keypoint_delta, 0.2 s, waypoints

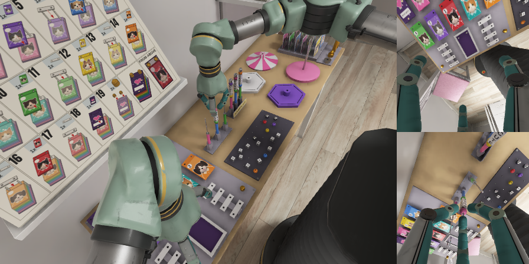R -19 523 502, 0 100 0, 83 0 -56, 21, tips 0 -18 147, 16 9 146, -16 9 147. L -91 443 109, 0 100 0, 60 0 80, 142, tips 0 82 147, 71 -41 147, -71 -41 147. Camera 699, -11 79 61, 99 14 0

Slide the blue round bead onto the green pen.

R501498500495499502503499497t500499500i500500500 L500500500
